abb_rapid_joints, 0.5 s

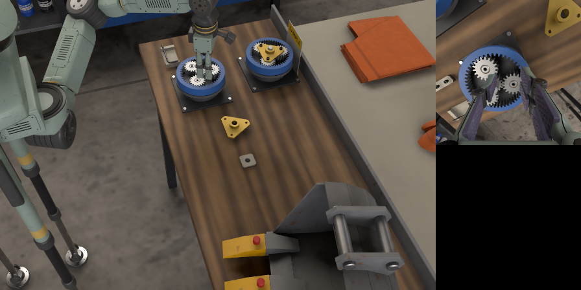R joints -61 112 73 95 66 104 -7, 699 72 127, -1 -1 -100, -55 -84 1, 38. Torso joints 572. Base. Camera 336 -988 1181, 22 58 -79, 94 -35 0
MoveAbsJ [-61.1,111.9,73.0,95.2,65.6,103.7,-7.2], vmax, fine, tool0;
g_MoveTo 38.5;
Set_torso [571.7];
Set_base [0.0,0.0,0.0];

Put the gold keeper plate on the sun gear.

MoveAbsJ [-45.0,112.1,79.5,94.2,66.5,98.1,-19.2], vmax, fine, tool0;
g_MoveTo 47.4;
Set_base [0.1,0.0,0.0];
